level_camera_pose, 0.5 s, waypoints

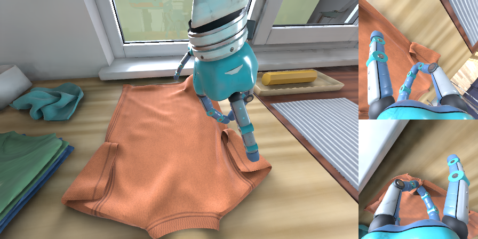R 65 199 405, -1 99 12, 13 12 -99, 0, tips 0 -8 121, 75 0 122, 0 5 118, -75 0 122. L 94 164 173, 37 93 5, 92 -37 12, 0, tips 0 3 122, 84 0 118, 0 -6 125, -82 0 119. Base. Head -8 45. Camera 254, 0 71 71, 100 0 0
R516550351499599512513512401000t500500500i500500500m500500500r500500500 L523541293537593505592463512000t500500500i500500500m500500500r500500500 B500500500 E500500

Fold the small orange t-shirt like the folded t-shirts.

R515549351499599512513512402000t500525480m500470470r499500500 L522540293537593505592463512000t500499499i504500497m500507496r496500498 E499500
